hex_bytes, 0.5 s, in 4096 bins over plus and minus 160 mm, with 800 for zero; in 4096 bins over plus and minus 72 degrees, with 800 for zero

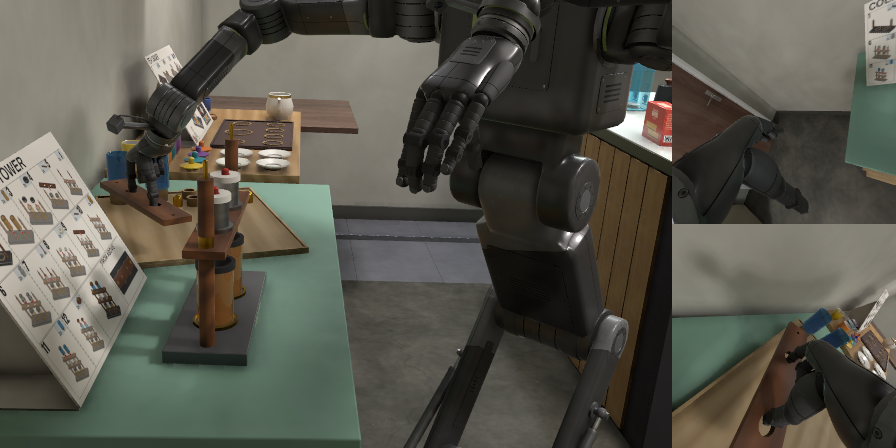R -367 431 1422, 0 100 0, -62 0 78, 54, tips 15 0 125, 15 94 126, 6 45 63, -10 42 56, -22 42 51. L 121 183 754, 0 100 0, 69 0 72, 96, tips 15 12 123, 21 -106 124, 4 -106 125, -13 -107 122, -28 -104 102. Base. Camera 528, 1 31 95, 100 -4 0

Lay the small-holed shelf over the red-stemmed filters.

7155DD4CD7FF7F85AC97D800800800800800800800800800800800800800800800800800800800800800000800800800800800800800800800800800800800800800800800800
